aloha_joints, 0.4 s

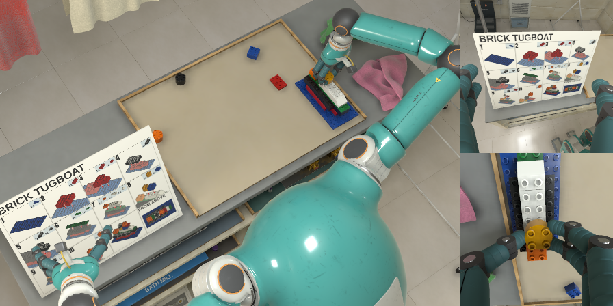R joints 80 122 -59 117 112 -78 -61, 368 -458 115, 0 2 -100, 17 99 2, 22, tips 0 -19 144, 12 20 146, -12 19 146. L joints 134 147 -66 118 -47 77 -96, 327 426 380, 73 -37 -58, -38 -92 11, 126, tips 0 75 145, 12 -74 147, -12 -74 147. Torso joints 396. Base. Camera -225 591 1720, 32 -36 -87, -68 -73 5
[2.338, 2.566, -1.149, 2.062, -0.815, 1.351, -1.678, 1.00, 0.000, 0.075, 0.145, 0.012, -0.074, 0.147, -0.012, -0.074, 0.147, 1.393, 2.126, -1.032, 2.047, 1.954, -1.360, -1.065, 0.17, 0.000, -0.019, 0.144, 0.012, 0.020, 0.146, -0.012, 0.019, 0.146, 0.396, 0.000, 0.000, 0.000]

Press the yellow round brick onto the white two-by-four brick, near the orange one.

[2.337, 2.565, -1.148, 2.062, -0.815, 1.351, -1.678, 1.00, 0.000, 0.075, 0.145, 0.012, -0.074, 0.147, -0.012, -0.074, 0.147, 1.387, 2.131, -1.044, 2.046, 1.957, -1.349, -1.077, 0.06, 0.000, 0.007, 0.132, 0.012, -0.002, 0.138, -0.012, -0.003, 0.137, 0.396, 0.000, 0.000, 0.000]
